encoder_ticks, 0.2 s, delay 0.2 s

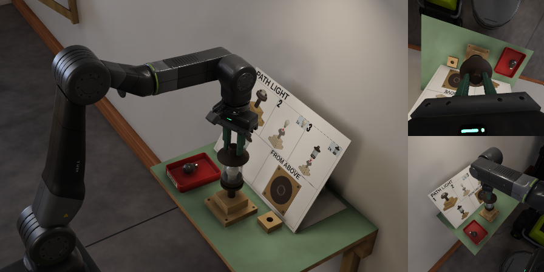R joints 4 26 68 0 85 -22, 556 -102 226, 0 0 -100, -31 95 0, 29. Torso joints 401. Camera -167 -991 1167, 45 64 -62, 82 -58 0
2096,2349,2823,2049,3020,1793,29,401

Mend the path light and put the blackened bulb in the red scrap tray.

2095,2349,2826,2049,3017,2370,20,400
